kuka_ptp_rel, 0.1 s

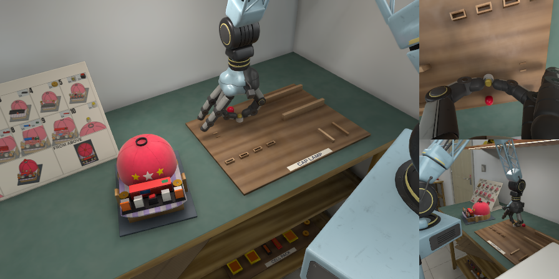R joints 13 38 -3 116 4 25 -77, 622 -153 44, 0 0 -100, 53 85 0, 15, tips 0 -21 158, 30 118 163, 0 17 159, -30 115 164. Torso joints 553. Camera 77 481 656, 56 -52 -64, -71 -70 -6

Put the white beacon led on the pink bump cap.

PTP_REL {A1 -2.72, A2 -0.55, A3 -1.02, A4 -1.29, A5 0.90, A6 1.91, A7 1.17}
GRIP(0.0)
SET_thumb({thumb_x 0.0, thumb_y 1.0, thumb_z 0.0})
SET_index({index_x 0.0, index_y -2.0, index_z 0.6})
SET_ring({ring_x 0.0, ring_y -2.4, ring_z 1.5})
